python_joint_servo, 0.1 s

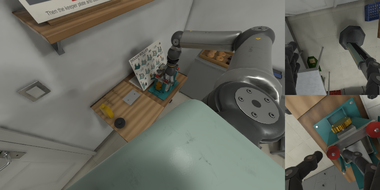R joints 95 79 -111 99 -74 -2 124, 431 -504 175, 0 -1 -100, 97 -24 0, 38, tips 0 -28 144, 23 100 132, 0 27 146, -23 103 129. L joints 21 146 -7 115 -83 57 -166, 294 468 577, 0 -2 -100, 0 -100 2, 126, tips 0 76 145, 23 -74 147, 0 -74 147, -23 -74 147. Torso joints 934. Base. Head -36 56. Camera 111 -42 768, 45 -32 -83, -59 -81 0
right.servo_j([1.654, 1.372, -1.935, 1.734, -1.293, -0.036, 2.167])
right.gripper.move(0.038)
right.move_thumb(0.000, -0.028, 0.144)
right.move_index(0.023, 0.100, 0.132)
right.move_middle(0.000, 0.027, 0.146)
right.move_ring(-0.023, 0.103, 0.129)
left.servo_j([0.373, 2.551, -0.130, 2.012, -1.450, 0.987, -2.897])
left.gripper.move(0.126)
left.move_thumb(0.000, 0.076, 0.145)
left.move_index(0.023, -0.074, 0.147)
left.move_middle(0.000, -0.074, 0.147)
left.move_ring(-0.023, -0.074, 0.147)
torso.move(0.934)
base.move(0.000, 0.000, 0.000)
head.move(-0.626, 0.982)

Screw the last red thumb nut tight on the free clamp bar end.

right.servo_j([1.663, 1.378, -1.922, 1.744, -1.313, -0.034, 1.898])
right.gripper.move(0.039)
right.move_thumb(0.000, -0.029, 0.144)
right.move_index(0.023, 0.104, 0.128)
right.move_middle(0.000, 0.028, 0.147)
head.move(-0.623, 0.981)
